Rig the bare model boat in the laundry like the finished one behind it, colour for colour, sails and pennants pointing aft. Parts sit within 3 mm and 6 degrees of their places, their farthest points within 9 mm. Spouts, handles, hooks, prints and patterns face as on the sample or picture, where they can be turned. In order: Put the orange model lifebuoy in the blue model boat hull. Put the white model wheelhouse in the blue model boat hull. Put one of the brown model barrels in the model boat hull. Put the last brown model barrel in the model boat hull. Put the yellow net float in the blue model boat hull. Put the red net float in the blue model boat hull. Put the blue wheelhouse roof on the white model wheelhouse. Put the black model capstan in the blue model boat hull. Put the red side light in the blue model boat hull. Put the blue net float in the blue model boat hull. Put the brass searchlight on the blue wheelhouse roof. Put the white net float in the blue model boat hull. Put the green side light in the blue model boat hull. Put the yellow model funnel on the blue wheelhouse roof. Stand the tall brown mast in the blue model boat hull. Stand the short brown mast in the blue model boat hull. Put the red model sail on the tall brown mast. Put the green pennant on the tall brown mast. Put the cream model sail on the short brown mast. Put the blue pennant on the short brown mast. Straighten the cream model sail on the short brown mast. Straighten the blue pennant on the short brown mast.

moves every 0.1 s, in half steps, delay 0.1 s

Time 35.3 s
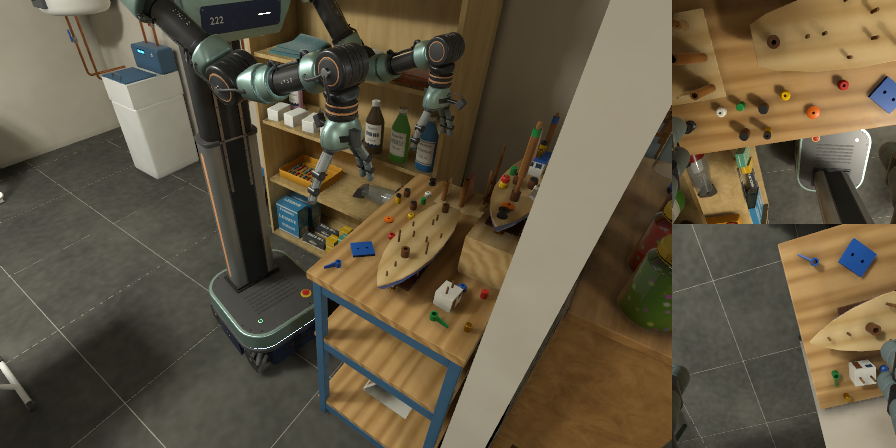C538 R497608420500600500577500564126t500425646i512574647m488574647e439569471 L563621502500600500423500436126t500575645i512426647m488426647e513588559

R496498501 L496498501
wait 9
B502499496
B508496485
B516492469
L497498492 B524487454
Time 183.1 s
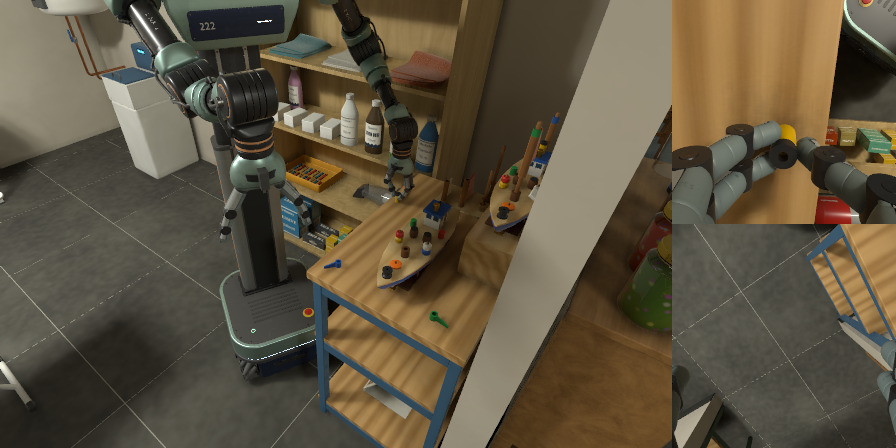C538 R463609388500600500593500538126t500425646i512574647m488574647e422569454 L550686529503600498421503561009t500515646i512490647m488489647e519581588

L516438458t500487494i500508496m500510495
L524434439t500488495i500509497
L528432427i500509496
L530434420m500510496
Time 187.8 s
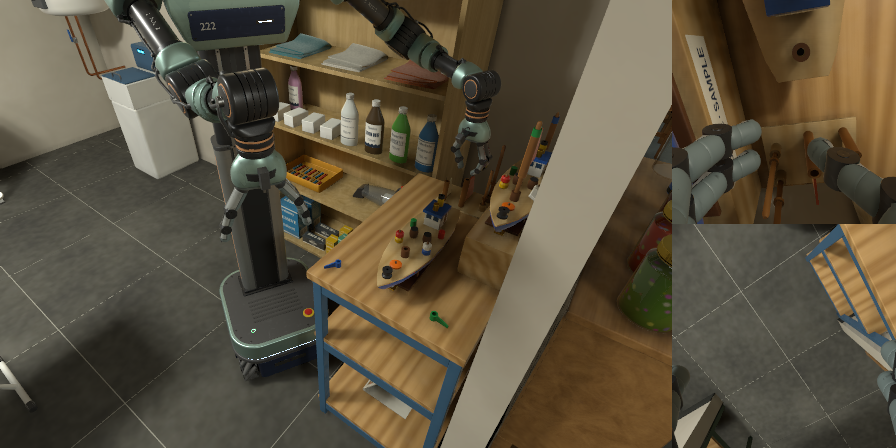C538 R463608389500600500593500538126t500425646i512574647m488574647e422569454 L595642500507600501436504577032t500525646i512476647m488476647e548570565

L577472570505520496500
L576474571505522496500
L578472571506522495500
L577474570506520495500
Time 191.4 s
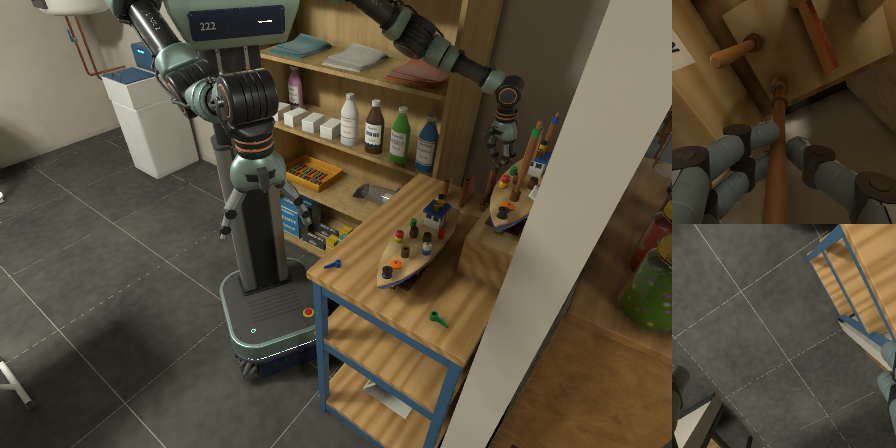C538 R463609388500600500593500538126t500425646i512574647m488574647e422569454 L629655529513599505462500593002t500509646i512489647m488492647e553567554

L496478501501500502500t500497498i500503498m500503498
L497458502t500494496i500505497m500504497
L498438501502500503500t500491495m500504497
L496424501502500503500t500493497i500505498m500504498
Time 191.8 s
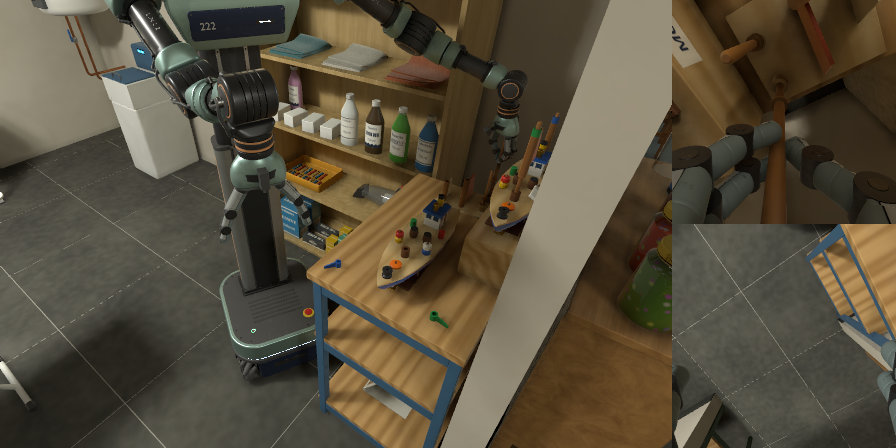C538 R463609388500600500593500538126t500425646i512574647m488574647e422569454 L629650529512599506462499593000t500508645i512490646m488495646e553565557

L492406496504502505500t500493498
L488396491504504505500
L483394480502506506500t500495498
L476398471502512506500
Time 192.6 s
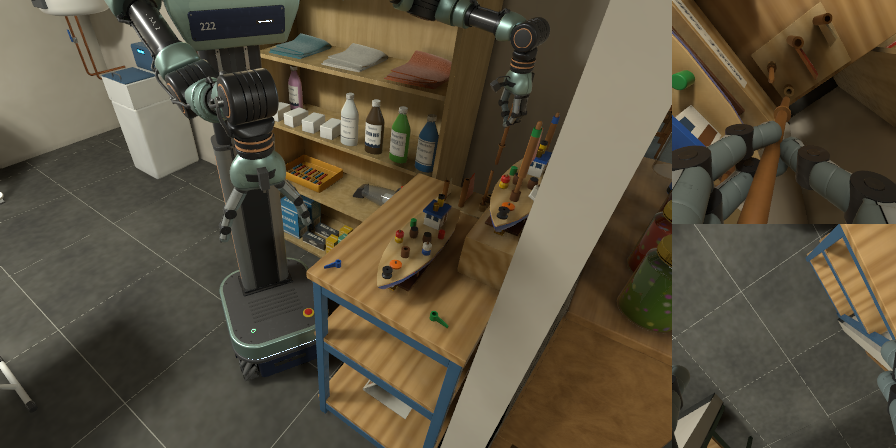C538 R463609388500600500593500538126t500425646i512574647m488574647e422569454 L620614516506599508479494597000t500505644i512490646m488496645e560545568

L435494414494534499500
L434496412494536499500
L432498413494536499500
L432498416494536499500
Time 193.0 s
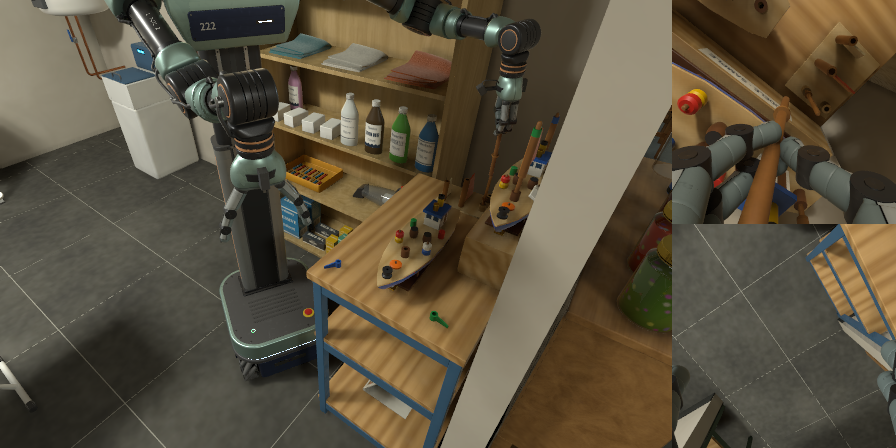C538 R463609388500600500593500538126t500425646i512574647m488574647e422569454 L609613499508600503501497600000t500505644i512490646m488496645e558554563

L425500416493536498500
L424498422495536496500
L422498426495536496500
L419498428495536496500
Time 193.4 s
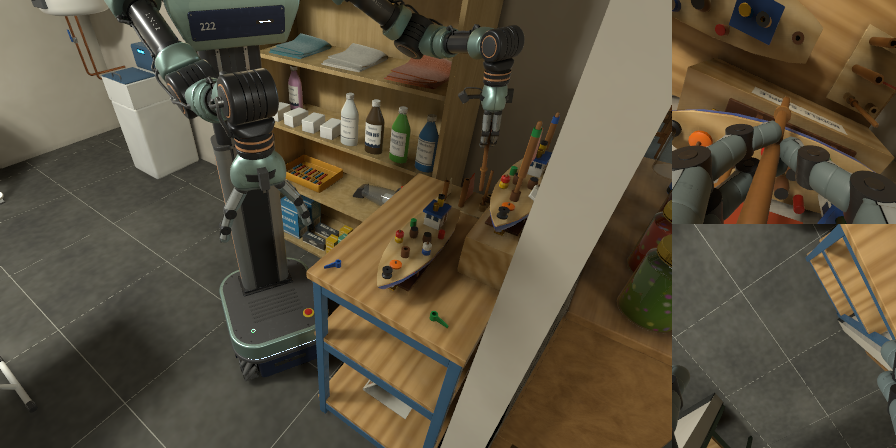C538 R463609388500600500593500538126t500425646i512574647m488574647e422570454 L593614479510599497530500595000t500505644i512490646m488496645e553566554

L414498429495536496500
L414498432496534495500
L409498436496534495500
L407498440495534494500
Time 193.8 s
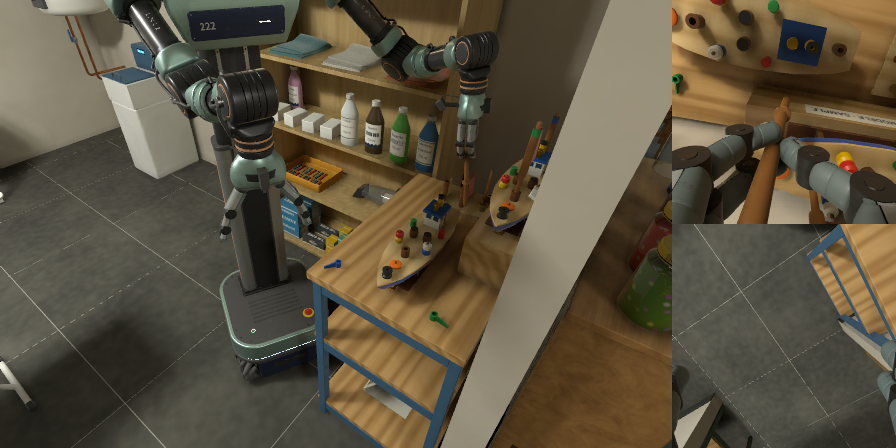C538 R463609388500600500593500538126t500425646i512574647m488574647e422570454 L575614464511599491553502585000t500505644i512490646m488496645e543579542

L407500442495536494500
L407502442498536494500
L410508443500534493500
L414520445501532494500
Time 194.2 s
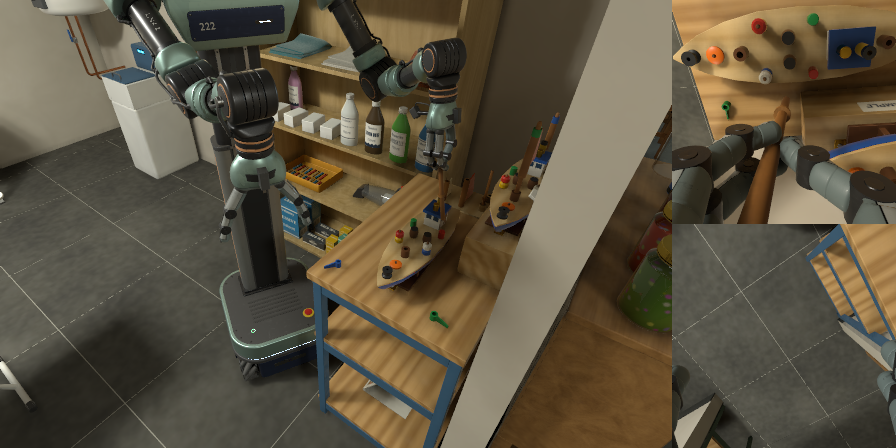C538 R463608388500600500593500538126t500425646i512574647m488574647e422570454 L556614451512598486573501568000t500505644i512490646m488496645e527589530

L429538456506526498500
L449550468508518501500
L470550483508510501500
L488538494507504502500
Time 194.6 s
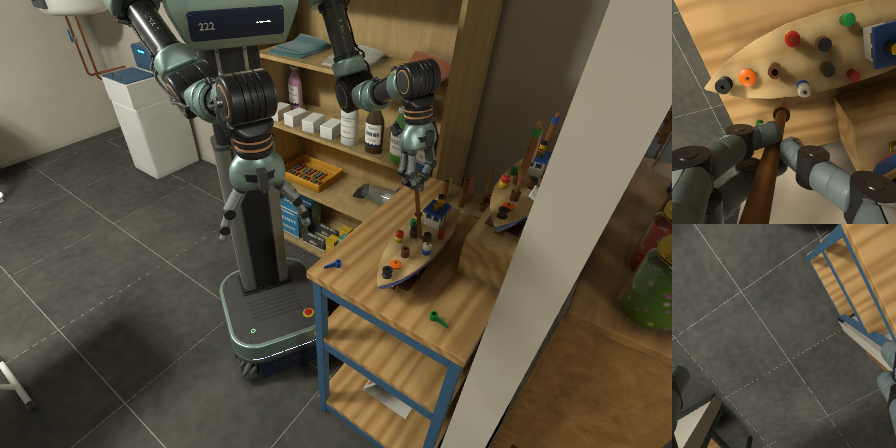C538 R462609388500600500593500538126t500425646i512574647m488574647e422569454 L544622443511599487583498555000t500505644i512490646m488496645e510594519

L496520501
hold
hold
hold
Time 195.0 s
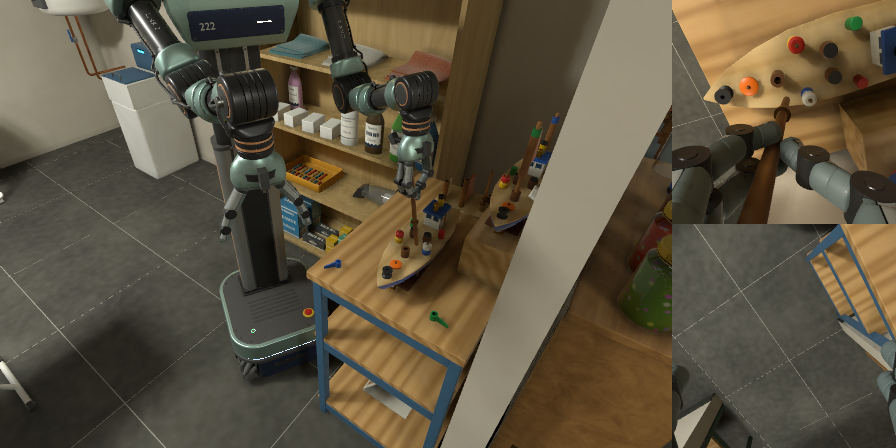C538 R463609388500600500593500538126t500425646i512574647m488574647e422570454 L542627442510599490584497554000t500505644i512490646m488496645e507594518

L500498503500496503500
L501498502502492506500
L501498502504488512500
L501500502505486516500
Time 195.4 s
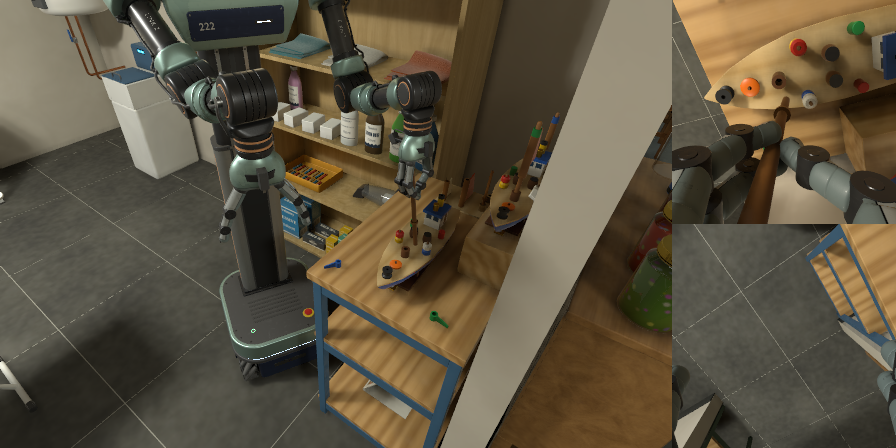C538 R462609388500600500593500538126t500425646i512574647m488574647e422570454 L542627442508599491583498556000t500505644i512490646m488496645e509594518

L500500503505484516500
L501498504505484514500
L500498503504488512500
L500498503503492508500
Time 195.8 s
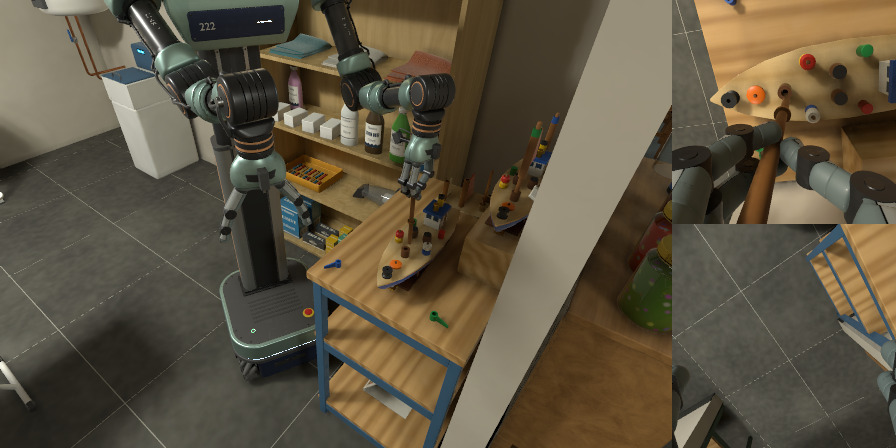C538 R463609388500600500593500538126t500425646i512574647m488574647e422570454 L543627442498600495576505565000t500505644i512490646m488496645e513591516

L498498501501496504500
hold
hold
hold
L497504502
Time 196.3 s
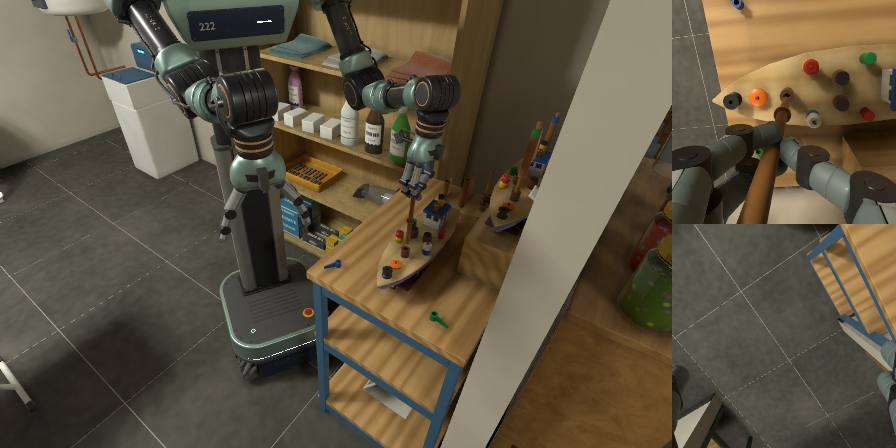C538 R463609388500600500593500538126t500425646i512574647m488574647e422570454 L543628442494600496573507568000t500505644i512490646m488496645e515590515

L497512502
L497518502
L497516502
L497516502502500499500
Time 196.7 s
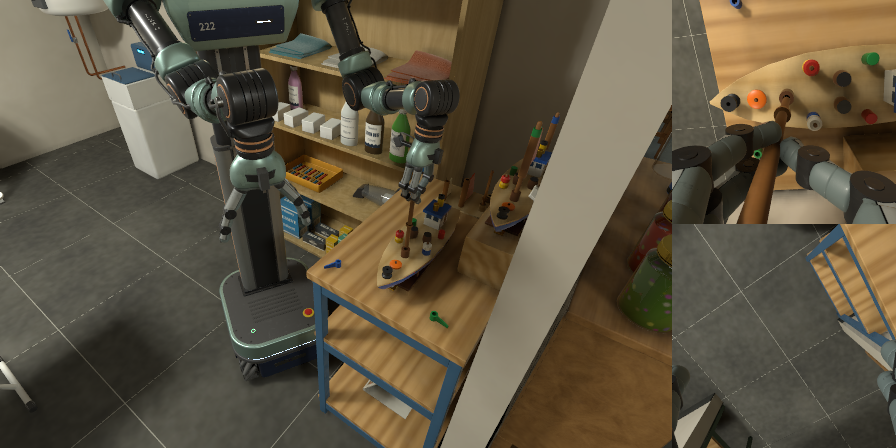C538 R463609388500600500593500538126t500425646i512574647m488574647e422570454 L543630442494600496573507568000t500505644i512490646m488496645e515591516

L497518500
L497520500505500494500
L496522501509500488500t500496498i500505498m500504499
L494526499512500486500
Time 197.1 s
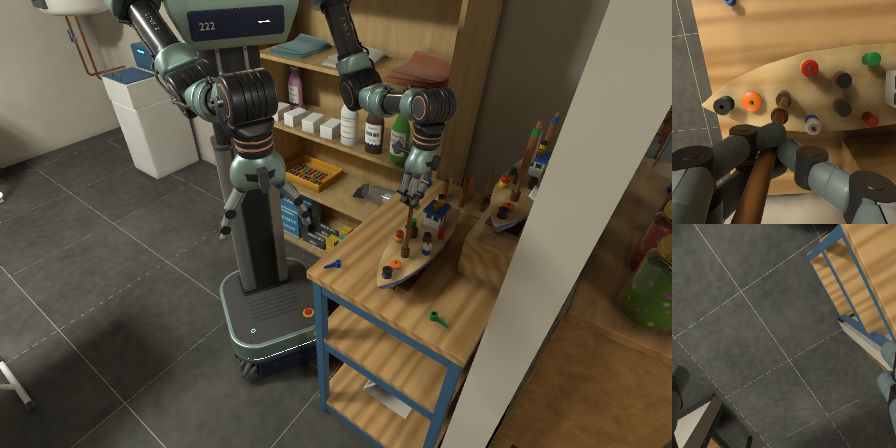C538 R463608388500600500593500538126t500425646i512574647m488574647e422570454 L543635442497600499573503568000t500504644i512494645m488496645e513591515

L496524498511500484500
L496522501510500487500
L497520502507500490500
L498520504504500495500
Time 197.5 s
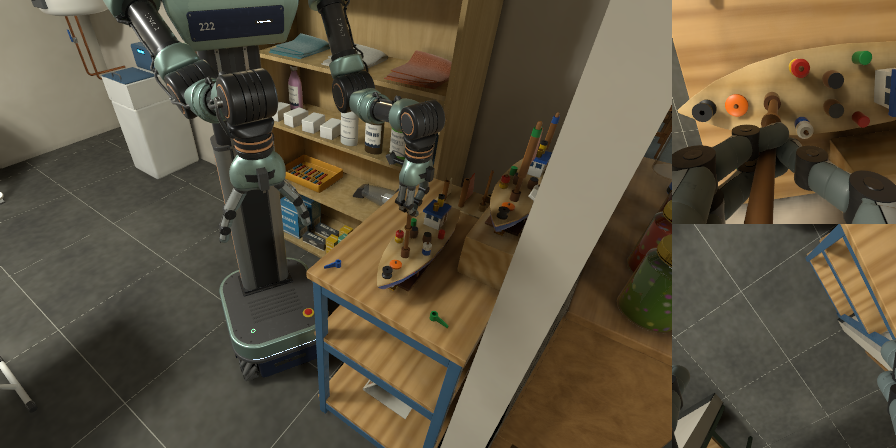C538 R462609388500600500593500538126t500425646i512574647m488574647e422570454 L542640442506600507573491568000t500504644i512495644m488497646e508591511

L498522504
hold
L500508503
hold
hold
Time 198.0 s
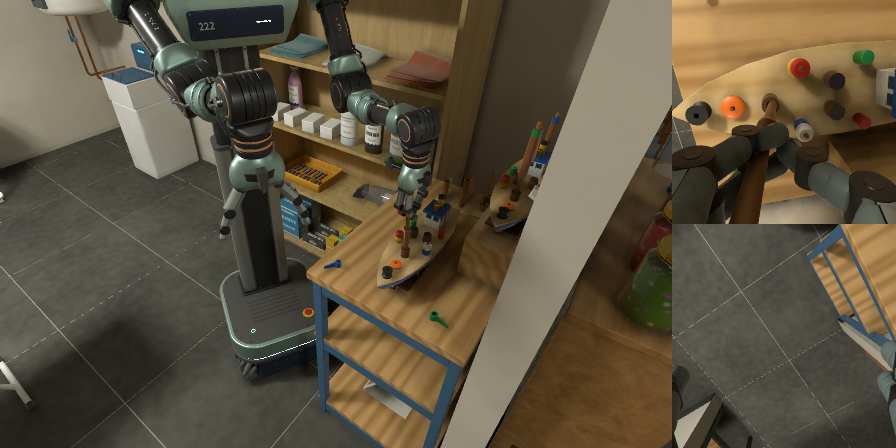C538 R462609388500600500593500538126t500425646i512574647m488574647e422569454 L542642442507599507573490567000t500504644i512495644m488497646e506591511

L501518504500500500500t500498499i500499500m500501499
L501528504498500501500t500506500i500493501m500494500
L500536507498500504500t500515502i500487502m500486501
L502544509498500504500t500518502i500484503m500483502
L502540509i500485502m500484501
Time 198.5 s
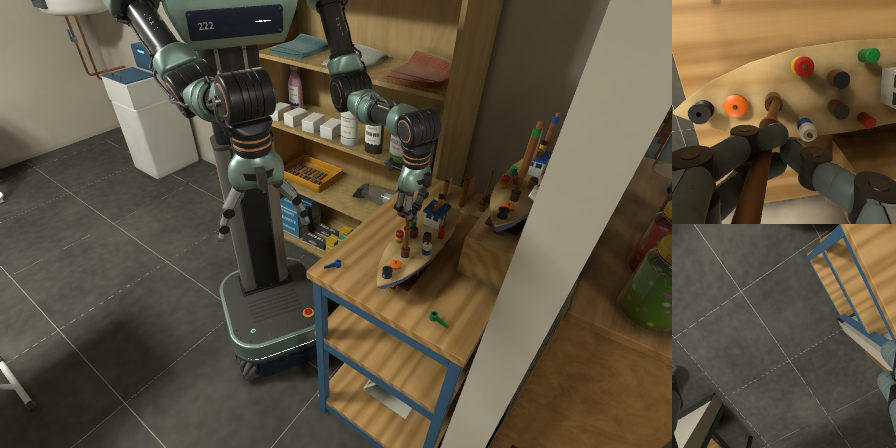C538 R462608389500600500593500538126t500425646i512574647m488574647e422569454 L542643441506600505573492568000t500509644i512492645m488493645e507591511

Li500486502m500487501
Lt500502500i500490501m500494500
Li500499500m500499500
Li500503500m500502500
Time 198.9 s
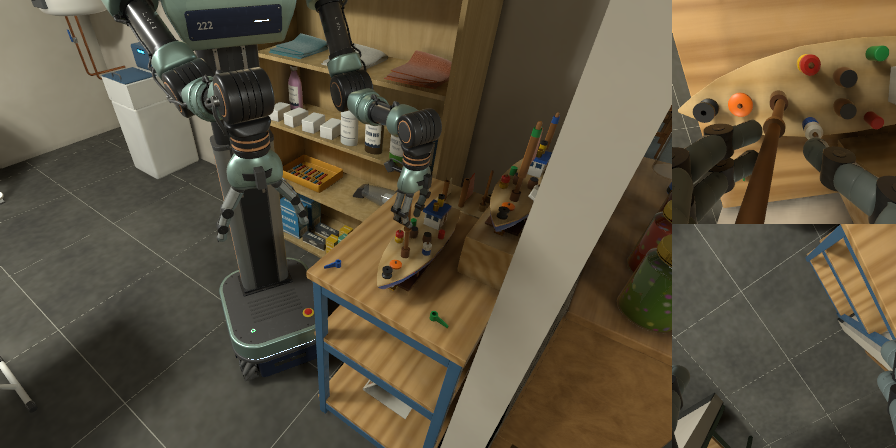C538 R461608389500600500593500538126t500425646i512574647m488574647e422569454 L542644441506600503573494568028t500522646i512477647m488477647e507591511

L503540518m500503500
L503548518
L503558518
hold
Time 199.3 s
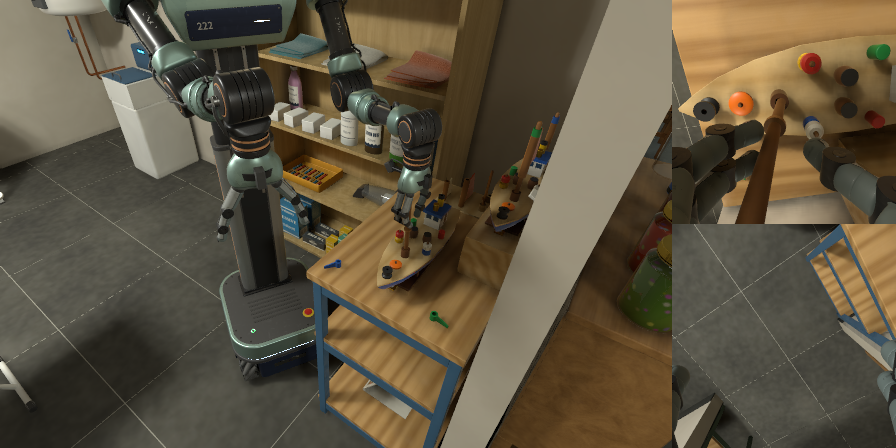C538 R461608389500600500593500538126t500425646i512574647m488574647e422569454 L542644440506600503573494568027t500522646i512478647m488478647e507591511

L503560520
hold
hold
L504550519507500502500
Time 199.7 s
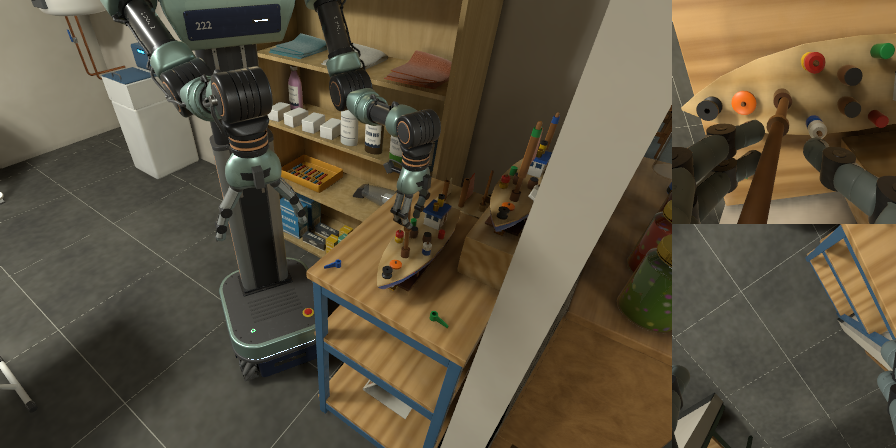C538 R461608389500600500593500538126t500425646i512574647m488574647e422569454 L541644439506600502574495568026t500522646i512479647m488479647e507591510

L500540517505500504500
L500530513
L497520510502500503500
L496514508
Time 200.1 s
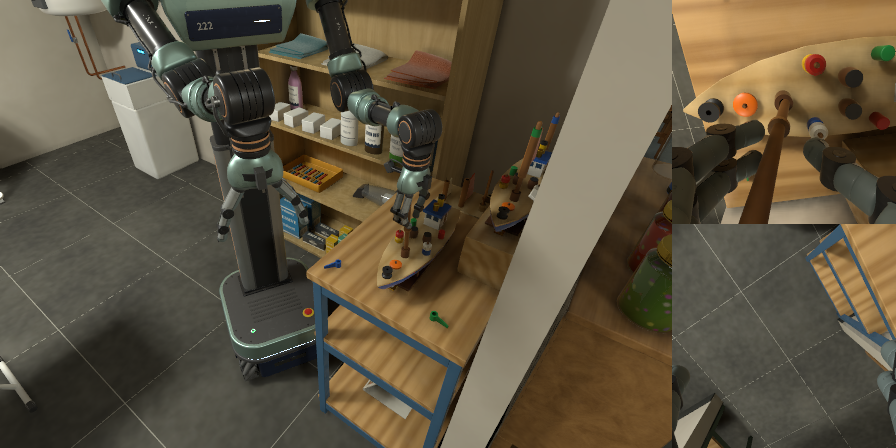C538 R462608389500600500593500538126t500425646i512574647m488574647e422569454 L541644440504600502574495567026t500522646i512479647m488479647e507591511

L496508508501498502500
hold
L498506507500500500500
hold
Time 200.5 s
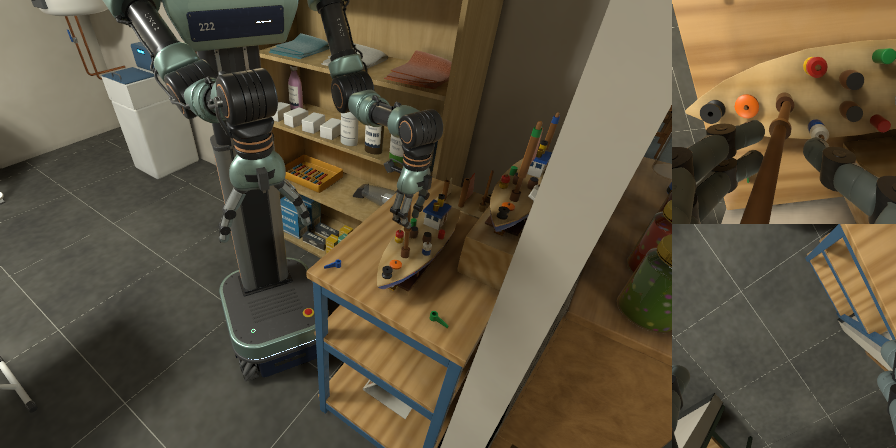C538 R462608388500600500593500538126t500425646i512574647m488574647e422569454 L540644440503600503573496568026t500522646i512479647m488479647e507592511

L498508504
Lt500495500i500505500m500504500
Li500506500m500505500
Lt500495500i500506500m500505500
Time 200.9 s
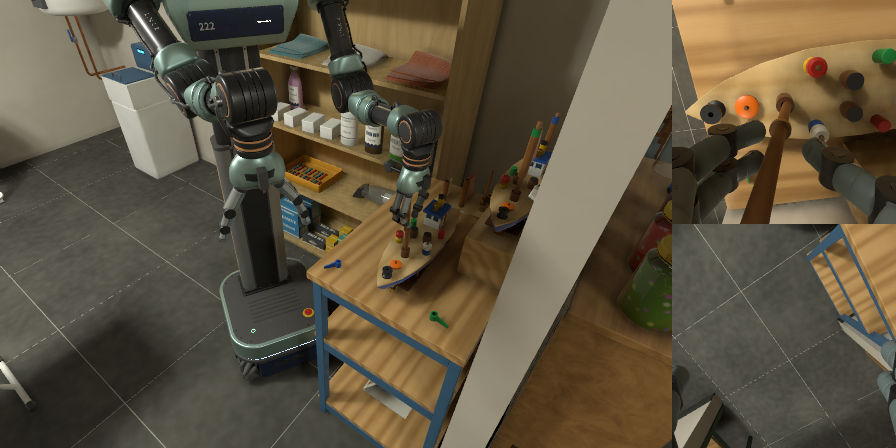C538 R462608388500600500593500538126t500425646i512574647m488574647e422569454 L540644440503600503573496568025t500521646i512479647m488480647e507592511

Lt500495500i500506500m500505500
Lt500495500i500506500m500505500
Lt500495500i500506500m500505500
Lt500495500i500506500m500505500
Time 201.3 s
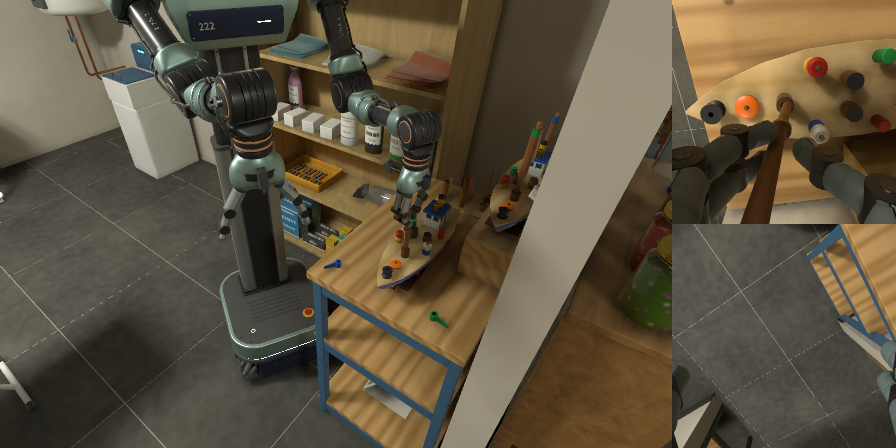C538 R462608388500600500593500538126t500425646i512574647m488574647e422569454 L540644440503600503574496568010t500514646i512488647m488486647e507592511

Lt500495500i500506500m500505500
Lt500495500i500507499m500506500
Lt500495500m500506500
Lt500498499i500504498m500503499
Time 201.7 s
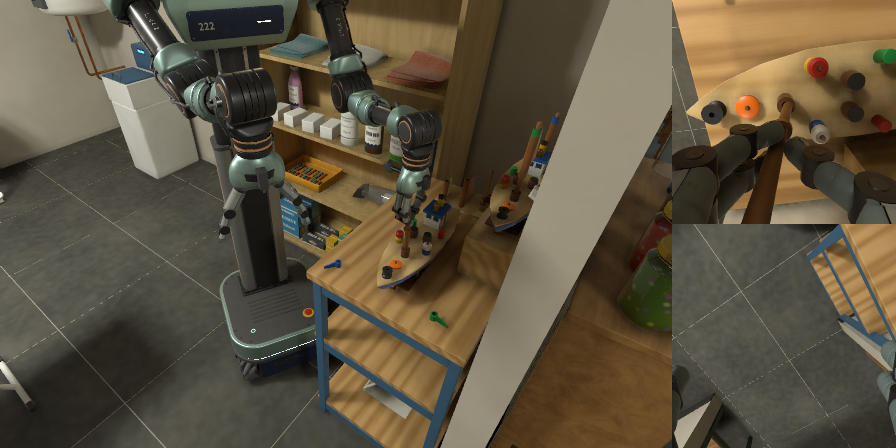C538 R462608388500600500593500538126t500425646i512574647m488574647e422569454 L540644440503600503574496568000t500508646i512492648m488491647e507592511

Lt500496498i500506498m500504498
L501506504t500493496i500508496m500506496
L501500504i500507497
L501494504t500493496i500506497m500507497
L500490507497500502500t500493497m500505498
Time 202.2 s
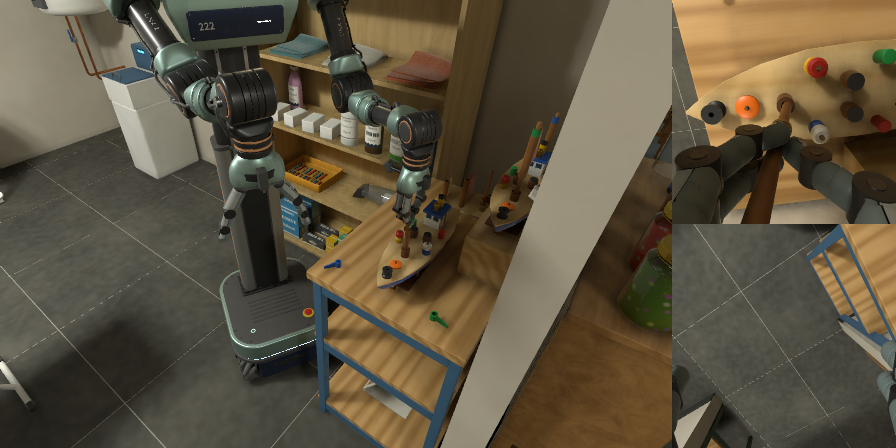C538 R462608388500600500593500538126t500425646i512574647m488574647e422569454 L540644440503600503573496568000t500507645i512497646m488493646e507591511

L500488507495500504500t500495498i500504499m500504499
L502490509494500505500t500497499i500503499m500502499
L503492508491500504500t500497499
L504496509491500504500
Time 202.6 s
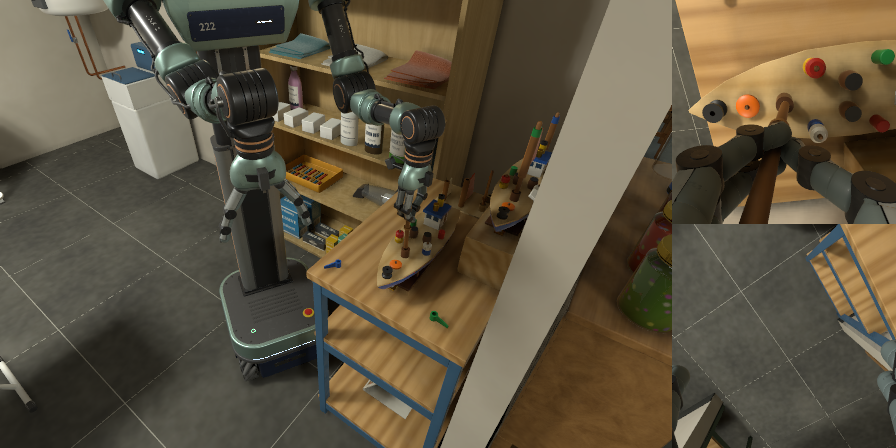C538 R463608388500600500593500538126t500425646i512574647m488574647e422570454 L541642441501600500574499568000t500506644i512497646m488495646e508592513

L503498508492500506500
L503498508492500506500
L502496506494500505500
hold
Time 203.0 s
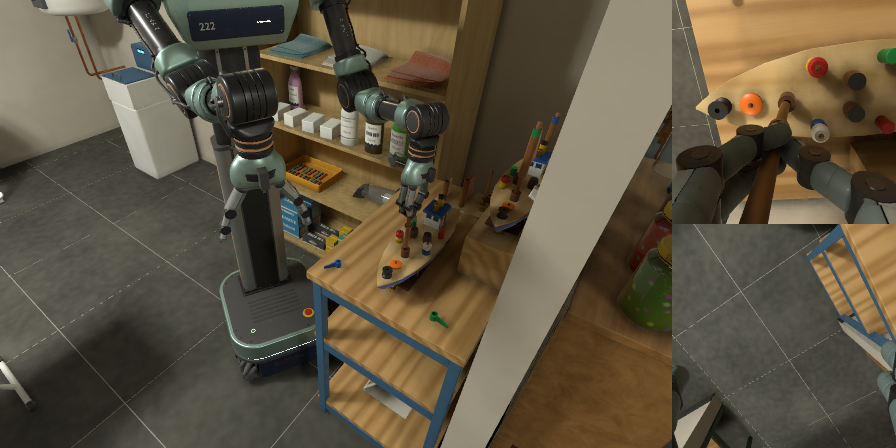C538 R463608388500600500593500538126t500425646i512574647m488574647e422570454 L542642442497600495574506568000t500506645i512497646m488494646e511593518

L498498504498500501500
hold
L498498501
hold
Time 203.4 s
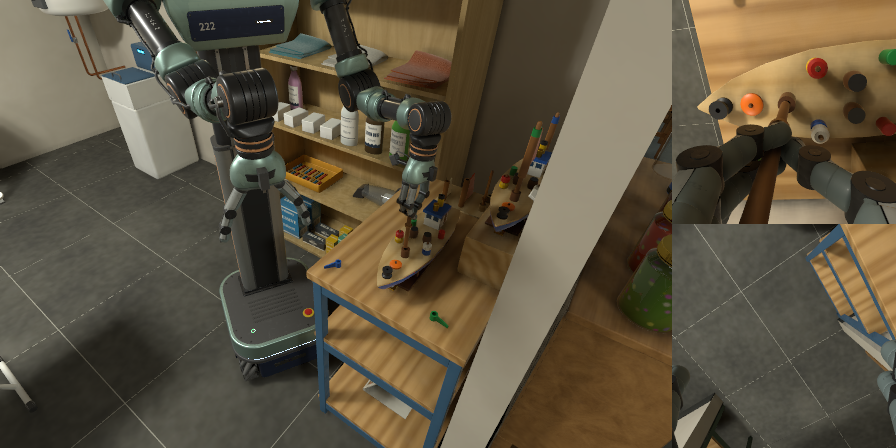C538 R463608388500600500593500538126t500425646i512574647m488574647e422570454 L542642443495600492573509567000t500506645i512497646m488494646e512593519

L500500500
L501502502
L501502502
L500502503
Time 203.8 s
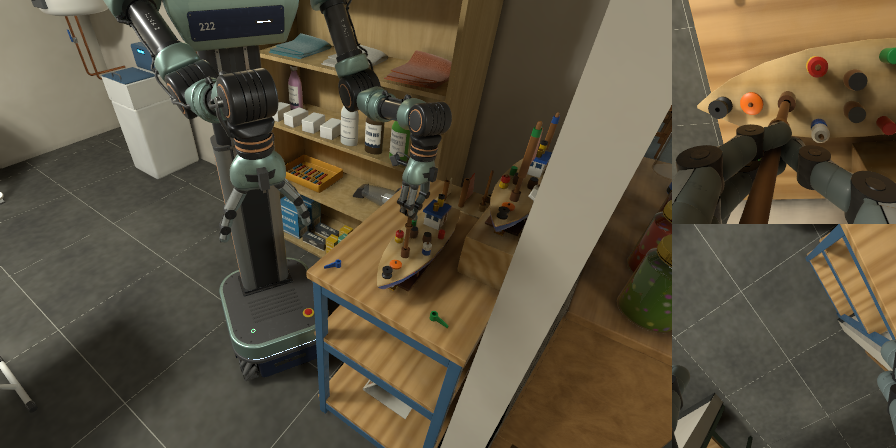C538 R463609388500600500593500538126t500425646i512574647m488574647e422570454 L542642442495600492573509567000t500506645i512497646m488494646e512593519

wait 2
L498498501
hold
L498498501
L497504502
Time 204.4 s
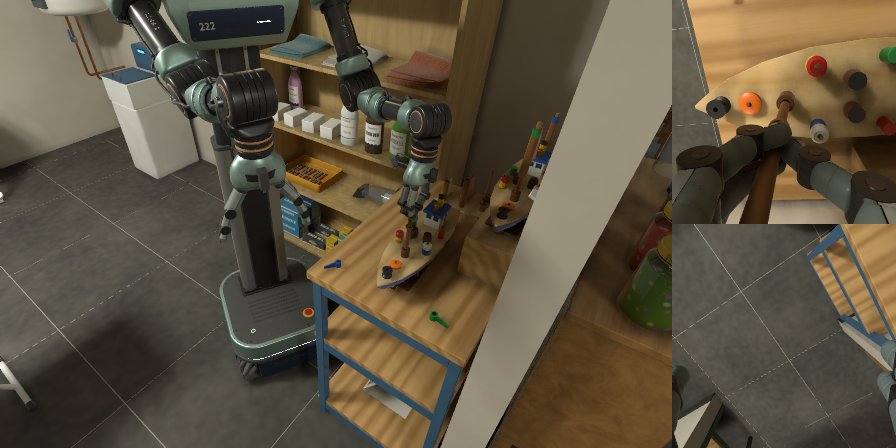C538 R463609388500600500593500538126t500425646i512574647m488574647e422570454 L543643442495600492573509567000t500506645i512497646m488494646e512593519

L497512502
L497516502
L498514501
L498510501t500496498m500503499
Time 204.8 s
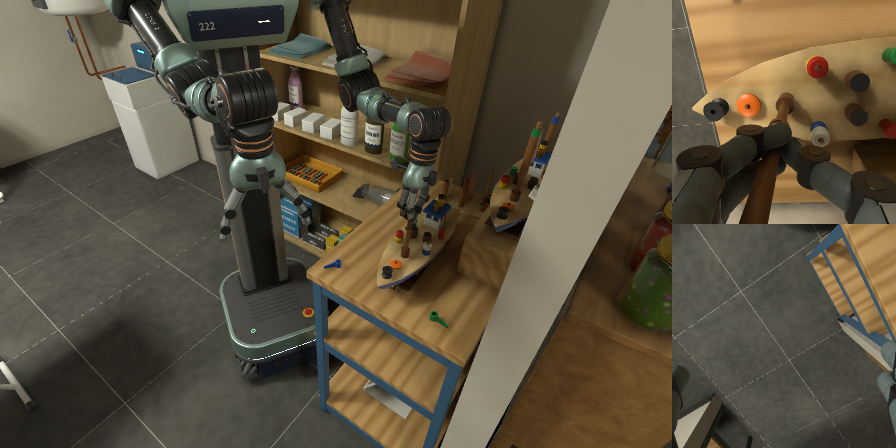C538 R462608388500600500593500538126t500425646i512574647m488574647e422570454 L543645442495600492573509567000t500506645i512497646m488494646e512593519

Lt500495498i500504499
Lt500494497i500504498m500504498
hold
L497504502m500504499
L497510502t500500499i500499499m500499500
L497516502t500509501i500489501m500490501
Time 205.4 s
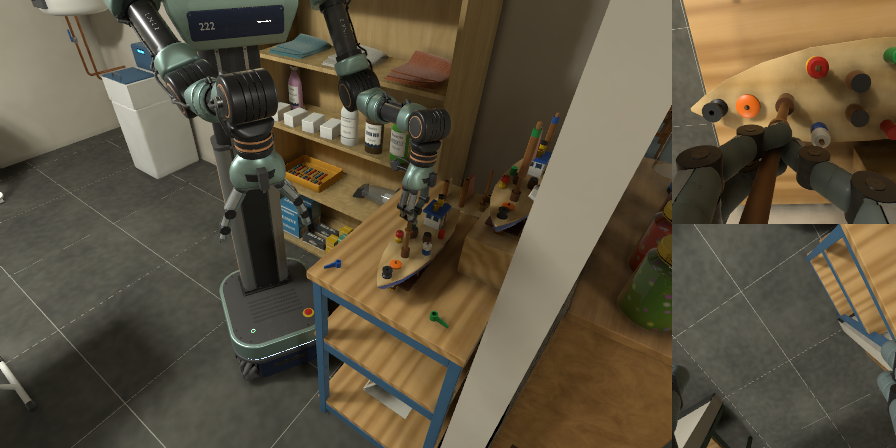C538 R462609388500600500593500538126t500425646i512574647m488574647e422569454 L543646442495600492573509567000t500505644i512497646m488495645e512593519

L500520503t500516501i500483501m500485501
L498520501t500515501i500482501m500484501
L497520502i500483501m500486501
L497518502i500491500m500493500
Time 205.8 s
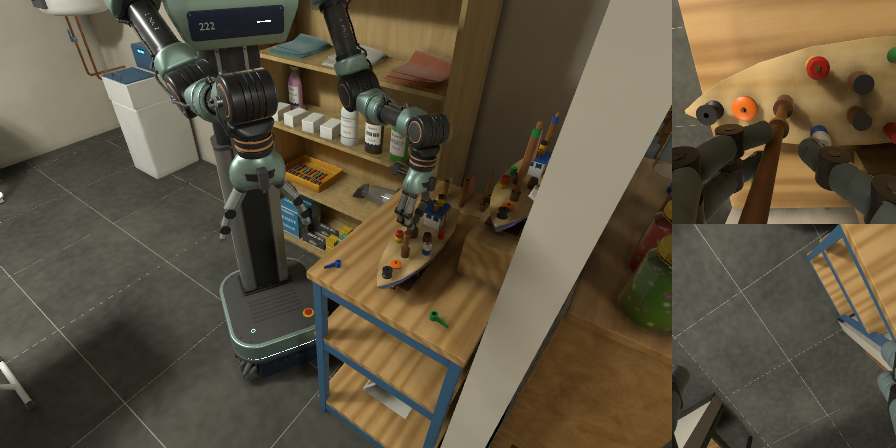C538 R462608388500600500593500538126t500425646i512574647m488574647e422569454 L543649442495600492573509567017t500518645i512484646m488484646e512593519

Li500498500m500499500
L498512504i500502500
hold
hold
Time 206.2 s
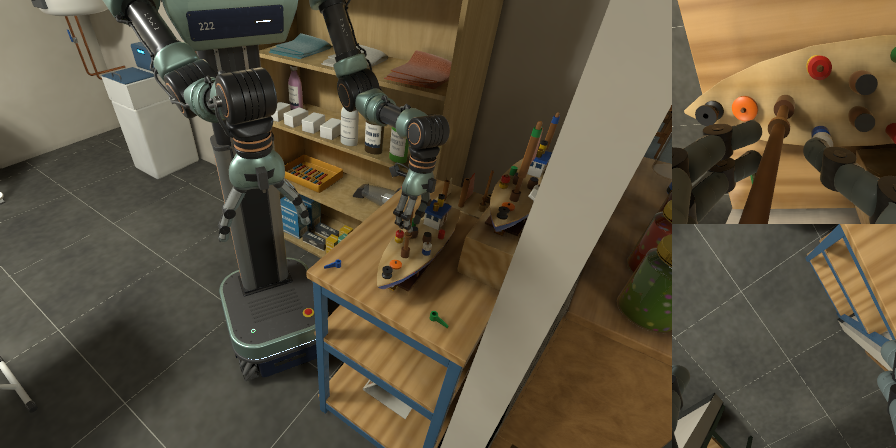C538 R462608389500600500593500538126t500425646i512574647m488574647e422569454 L543650442496600492573509567028t500522645i512477646m488478646e512593519

L498492504498500501500t500505500i500496500m500496500
L498470504498500504500
L500436503494500505500
L500406503490500507500
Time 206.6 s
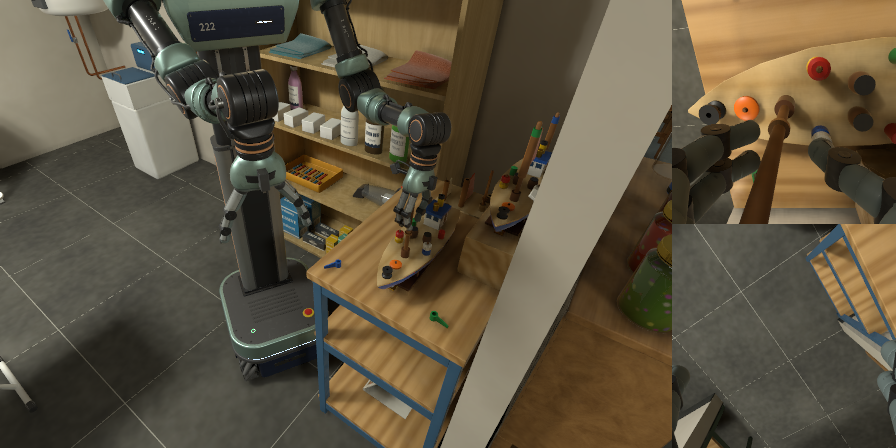C538 R463609388499600500593500538126t500425646i512574647m488574647e422569454 L543647442494599491573511567034t500526645i512475646m488476646e512594520

L496390505489500508500
L499390508490500507500
L512406516493494508500
L529430528495488506500
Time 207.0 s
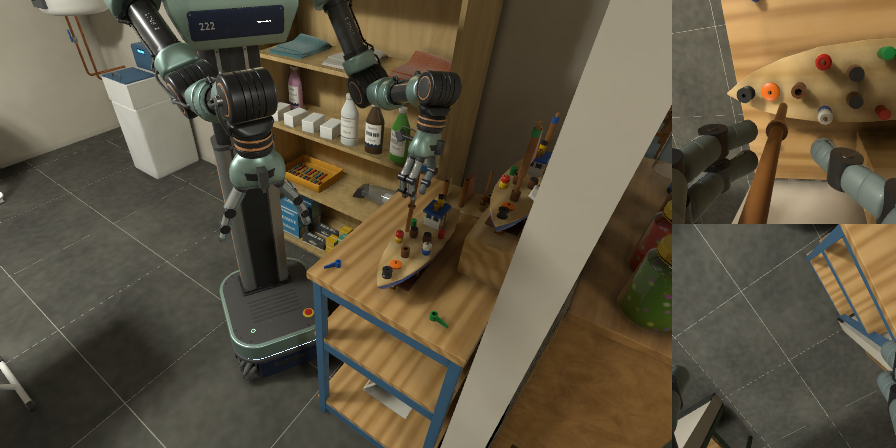C538 R462608389500600500593500538126t500425646i512574647m488574647e422570454 L543625443489598483572519566036t500527645i512474646m488475646e519592523

L552466549501480504500
L566504568507474500500
L574522579509470498500
L573528580509470496500
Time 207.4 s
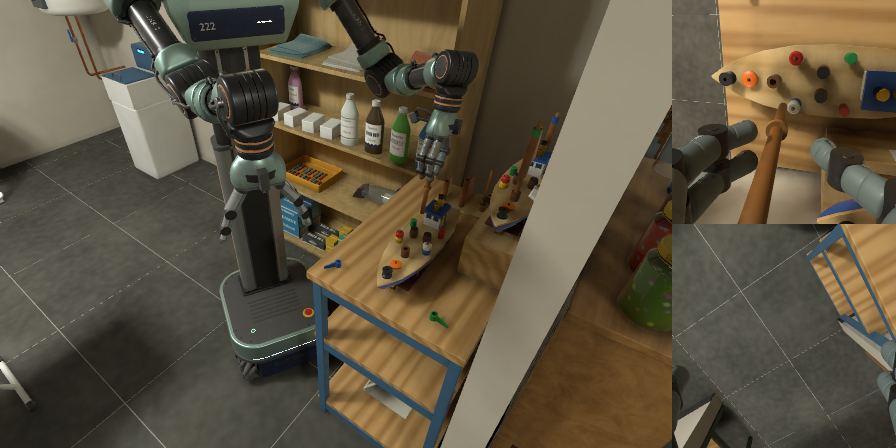C538 R463609388500600500593500538126t500425646i512574647m488574647e422569454 L555620454490598483560519577036t500527645i512474646m488474646e531587533

L572528576509472496500
L574528575509470496500
L574528575506470495500
L572530576506470495500
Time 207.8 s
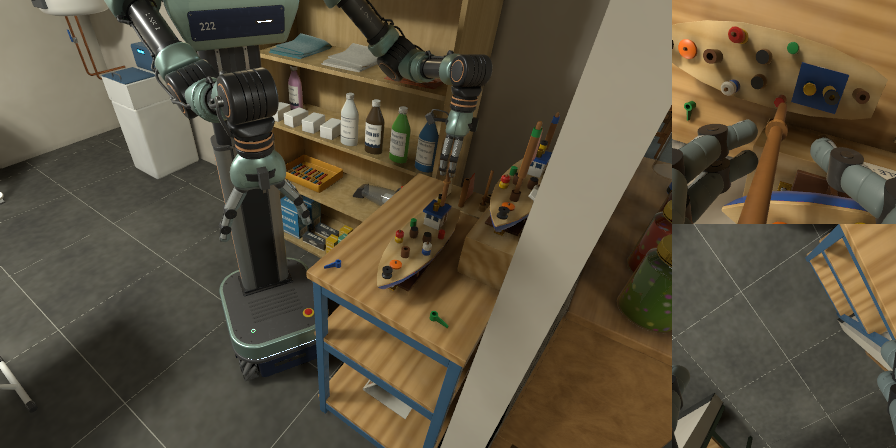C538 R463609389500600500593500538126t500425646i512574647m488574647e422570454 L571626470496599488543513590036t500527645i512474646m488474646e541580548

L573528578506470495500
L571526574505470494500
L571526574507470492500
L572528576507470492500
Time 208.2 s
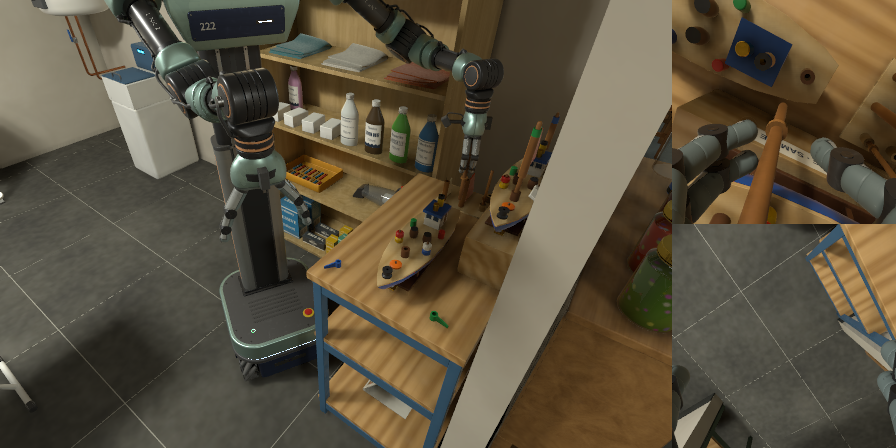C538 R463608388500600500593500538126t500425646i512574647m488574647e422569454 L587633486502600492522507597036t500527645i512474646m488474646e548571560

L571528574505470494500
L572528576504470492500
L571528574504472492500
L571528574504472492500
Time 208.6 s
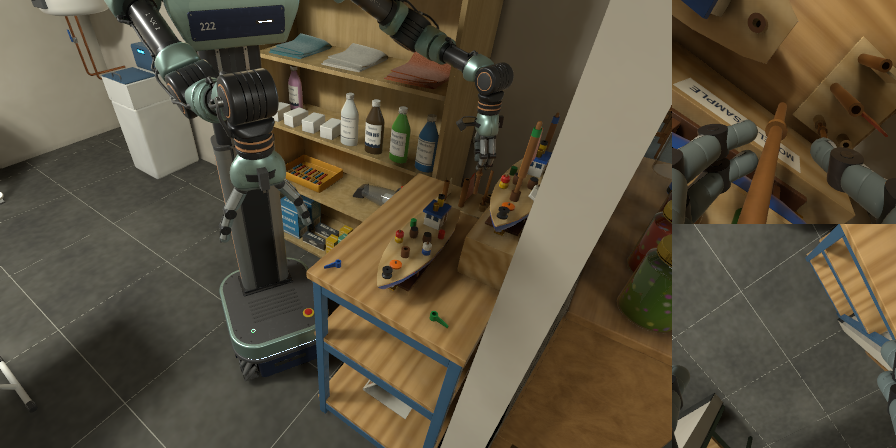C538 R463609388500600500593500538126t500425646i512574647m488574647e422569454 L601639500507600497503503600036t500527645i512474646m488474646e551565566

L562528569504474492500
L553528558504476492500
L537526542501482494500
L521522524499490496500
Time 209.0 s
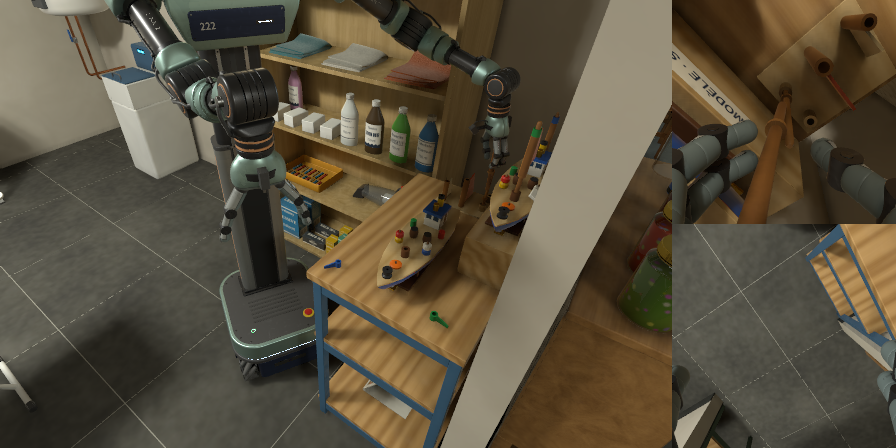C538 R463608388500600500593500538126t500425646i512574647m488574647e422569454 L617646515512599501482501598036t500527645i512474646m488474646e552564565

L508512514500496497500
hold
hold
hold
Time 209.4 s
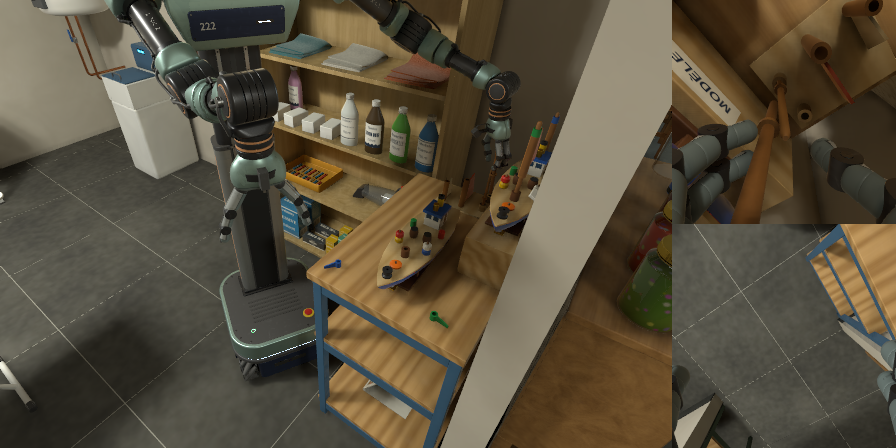C538 R463609388500600500593500538126t500425646i512574647m488574647e422569454 L619649517514599502479501598036t500527645i512474646m488474646e551566564

hold
hold
hold
L496494501
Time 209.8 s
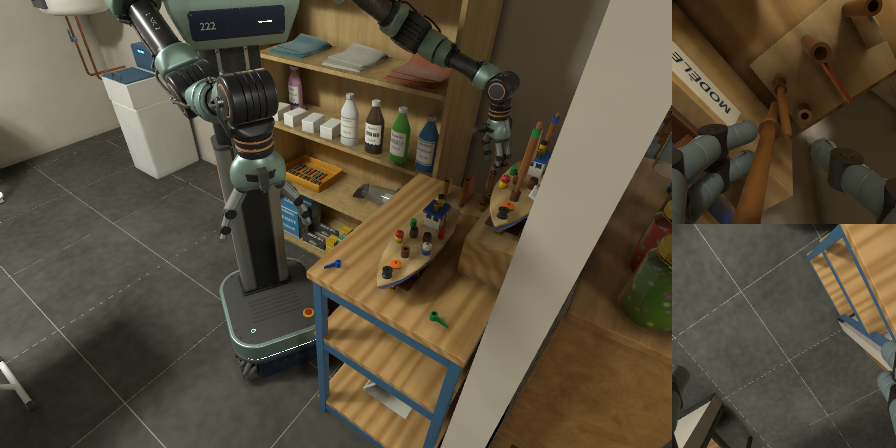C538 R463609388500600500593500538126t500425646i512574647m488574647e422569454 L619649517514599502479501598036t500527645i512474646m488474646e551566564

hold
L497496502
hold
hold
L499480498t500496500i500504500m500504500
